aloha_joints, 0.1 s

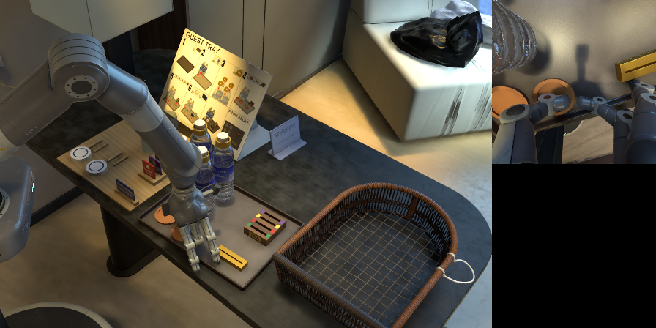R joints 9 44 20 115 -46 32 103, 540 51 775, 2 -5 -100, 33 -94 6, 10, tips 0 -18 158, 30 105 171, 0 15 161, -30 105 171. Torso joints 749. Base. Camera 486 -960 1934, 15 74 -66, 98 -18 2
[0.154, 0.763, 0.340, 2.008, -0.811, 0.551, 1.805, 0.06, 0.000, -0.018, 0.158, 0.030, 0.105, 0.171, 0.000, 0.015, 0.161, -0.030, 0.105, 0.171, 0.749, 0.000, 0.000, 0.000]

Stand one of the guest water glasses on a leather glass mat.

[0.179, 0.717, 0.371, 2.018, -0.787, 0.594, 1.759, 0.09, 0.000, -0.019, 0.158, 0.030, 0.121, 0.160, 0.000, 0.017, 0.161, -0.030, 0.120, 0.161, 0.749, 0.000, 0.000, 0.000]
